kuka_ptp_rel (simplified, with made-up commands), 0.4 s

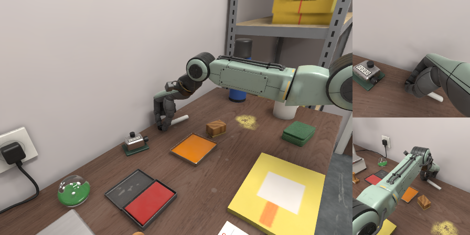R joints -9 60 35 -3 -56 26, 920 155 823, 5 23 -97, 98 -21 0, 4, tips 20 40 149, 21 71 150, 8 54 76, -13 52 67. Torso joints 506. Camera 467 583 1204, 58 -65 -49, -76 -65 -4

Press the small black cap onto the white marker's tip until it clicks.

PTP_REL {A1 0.34, A2 -0.43, A3 -0.04, A4 1.33, A5 0.63, A6 -0.25}
GRIP(0.0)
